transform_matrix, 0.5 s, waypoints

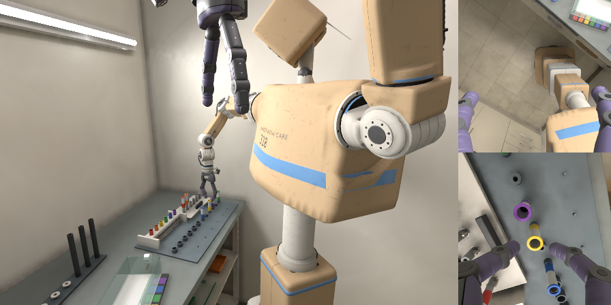R 145 -579 98, 0 2 -100, -47 88 2, 33, tips 0 -25 146, 0 24 146. L 328 243 634, 0 0 -100, 0 -100 0, 126, tips 0 75 146, 0 -74 147. Base. Camera 430 564 646, -32 -91 -25, -94 33 -1
right matrix: -0.881 -0.474 -0.005 0.145 -0.474 0.880 0.016 -0.579 -0.003 0.017 -1.000 0.098; gripper: 0.033; thumb: 0.000 -0.025 0.146; index: 0.000 0.024 0.146
left matrix: 1.000 0.000 -0.002 0.328 0.000 -1.000 0.000 0.243 -0.002 0.000 -1.000 0.634; gripper: 0.126; thumb: 0.000 0.075 0.146; index: 0.000 -0.074 0.147
base: 0.000 0.000 0.000

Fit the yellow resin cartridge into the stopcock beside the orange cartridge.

right matrix: -0.881 -0.473 -0.011 0.145 -0.473 0.881 0.014 -0.579 0.003 0.018 -1.000 0.074; gripper: 0.019; thumb: 0.000 -0.016 0.146; index: 0.000 0.018 0.146
left matrix: 1.000 0.000 0.000 0.328 0.000 -1.000 -0.001 0.243 0.000 0.001 -1.000 0.634
base: 0.000 0.000 0.001
